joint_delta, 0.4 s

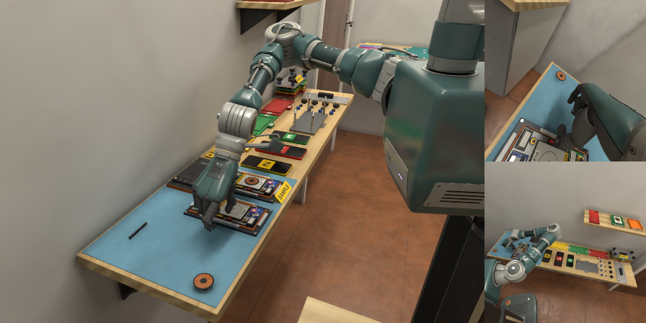R joints 101 46 -117 122 77 -34 14, 434 -13 846, 1 -1 -100, 38 92 -1, 30, tips 16 16 107, 16 79 109, 6 44 74, -10 40 66, -22 39 60. Torso joints 616. Base. Camera 329 586 1325, 8 -87 -48, -100 -10 0

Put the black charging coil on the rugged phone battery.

R469301558406440466658498t500501500i500498500m500500500r500499499l500500500 T502 B500500500
